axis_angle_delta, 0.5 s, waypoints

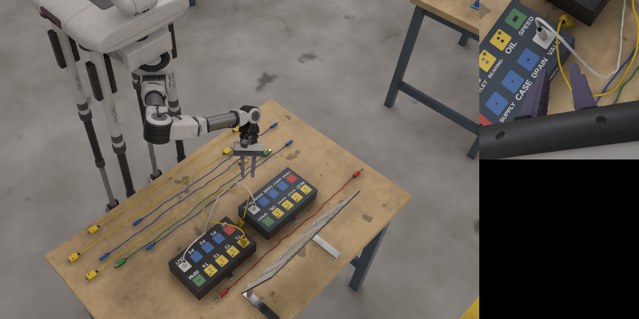R 713 36 153, 43 -44 -79, -69 -72 3, 26. Base. Camera 1511 -815 1649, -45 45 -77, 70 71 1

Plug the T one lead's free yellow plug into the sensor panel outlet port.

position: 0.1 -0.3 -2.9; rotation: 0.43 -0.49 -0.76 1.0
base: 0.0 0.0 0.0
